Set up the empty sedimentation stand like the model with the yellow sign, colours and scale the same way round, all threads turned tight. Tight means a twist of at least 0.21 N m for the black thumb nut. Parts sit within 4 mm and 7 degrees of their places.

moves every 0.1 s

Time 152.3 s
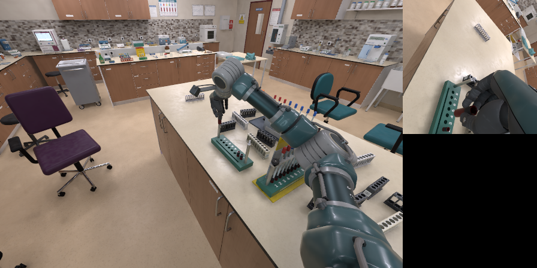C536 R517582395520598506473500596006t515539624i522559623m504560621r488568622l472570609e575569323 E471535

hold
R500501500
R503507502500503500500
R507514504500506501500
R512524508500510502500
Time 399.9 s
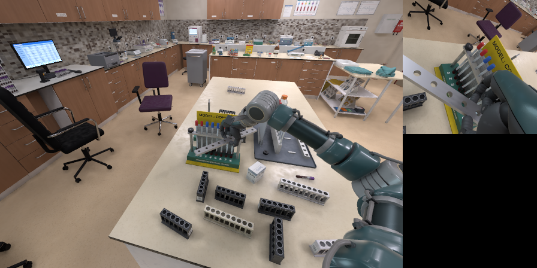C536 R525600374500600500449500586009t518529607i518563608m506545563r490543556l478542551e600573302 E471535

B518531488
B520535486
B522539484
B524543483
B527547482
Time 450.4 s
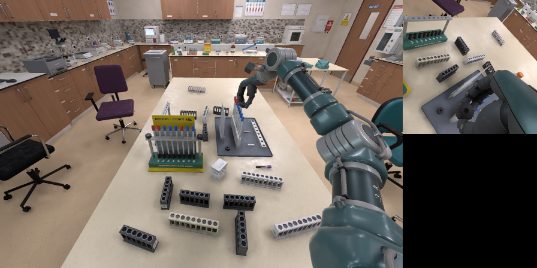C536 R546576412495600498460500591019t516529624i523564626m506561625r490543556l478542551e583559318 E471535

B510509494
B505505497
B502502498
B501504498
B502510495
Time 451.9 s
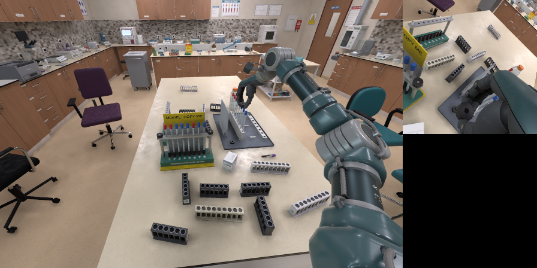C536 R545576412495600498460500591019t515529624i523564626m506561625r490543556l478542551e582559319 E471535

B514563472
B514566470
B515568469
B515570468
B516571467
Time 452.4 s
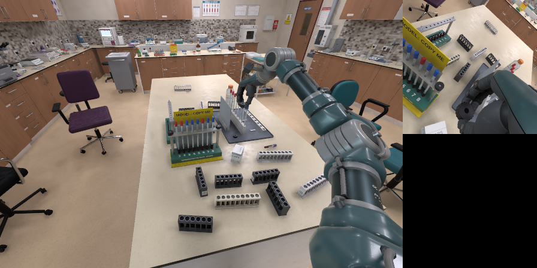C536 R545576412495600498460500591019t515529624i523564626m506561625r490543556l478542551e582559319 E471535

B516573466
B516573466
B516573467
B516573467
B516573467
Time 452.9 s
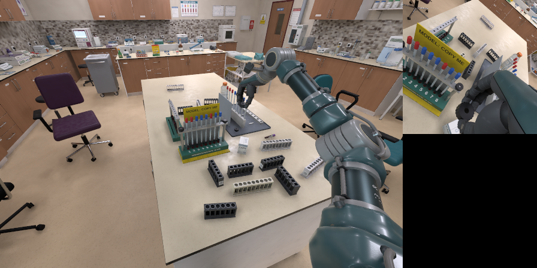C536 R545576412495600498460500591019t515529624i523564626m506561625r490543556l478542551e582559319 E471535

B516571467
B516569468
B515567469
B514564471
B513561472
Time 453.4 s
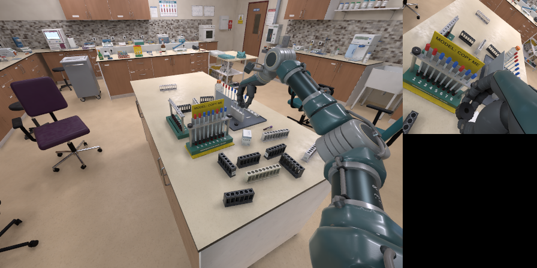C536 R545576412495600498460500591019t515529624i523564626m506561625r490543556l478542551e583559319 E471535

B512558473
B511554475
B511550477
B510546480
B508541482
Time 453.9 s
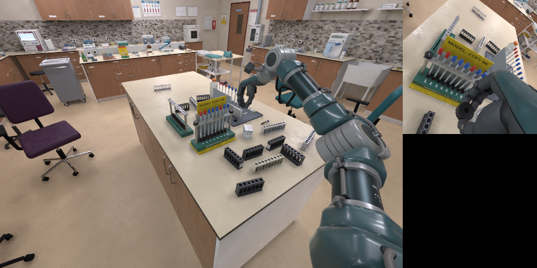C536 R546576412495600498460500591019t515529624i523564626m506561625r490543556l478542551e583559319 E471535

B507536484
B506530486
B505525488
B504519491
B503514493
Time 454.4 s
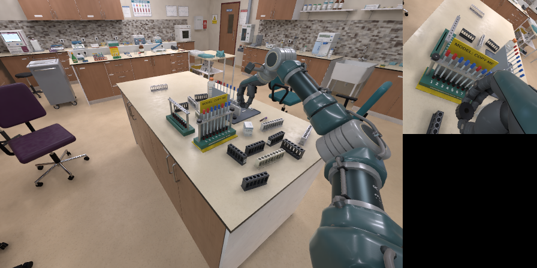C536 R546576412495600498460500591019t515529624i523564626m506561625r490543556l478542551e583559319 E471535

B502508496
hold
B503501499
B507502497
B512504494
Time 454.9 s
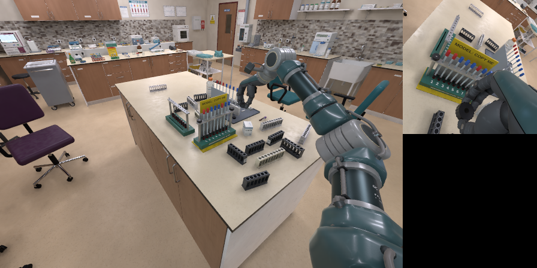C536 R545576412494600498460500591019t515529624i523564626m506561625r490543556l478542551e582559319 E471535

B517507492
B521509490
B525510488
B529511487
B532512485
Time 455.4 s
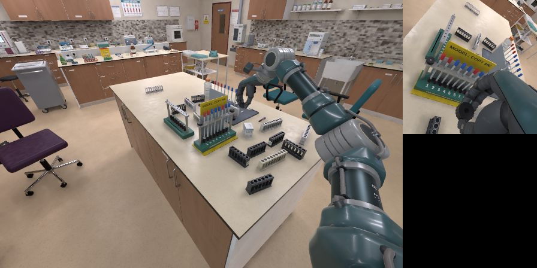C536 R545576412495600498459500591019t515529624i523564626m506561625r490543556l478542551e582559319 E471535

B536513483
B539514481
B543516480
B545517478
B548518477
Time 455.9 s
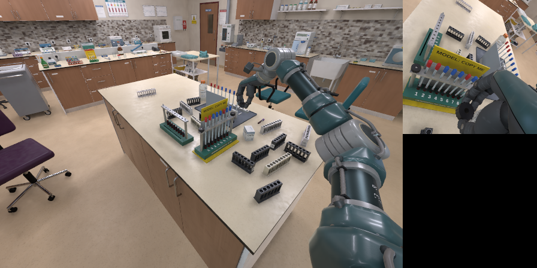C536 R545576412495600498460500591019t515529624i523564626m506561625r490543556l478542551e582559319 E471535

B550518476
B552519476
B553519475
B554520474
B555520473
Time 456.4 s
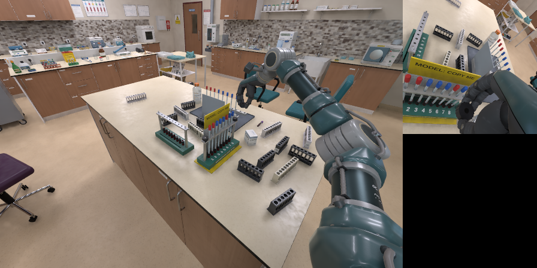C536 R545576412495600498460500591019t515529624i523564626m506561625r490543556l478542551e582559319 E471535

B556520473
B556520474
B555521474
B555520474
B554520474
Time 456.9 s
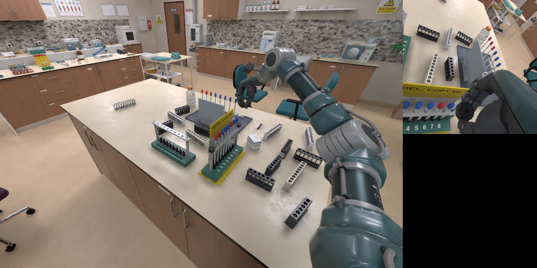C536 R545576412495600498460500591019t515529624i523564626m506561625r490543556l478542551e583559319 E471535

B553519475
B551519476
B549518477
B546517478
B543516479
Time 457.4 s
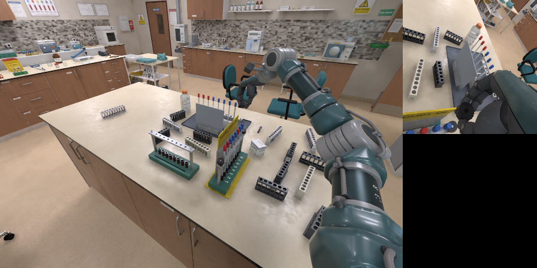C536 R545576412495600498460500591019t515529624i523564626m506561625r490543556l478542551e583559318 E471535

B541515480
B538514482
B534513484
B530511486
B527510487
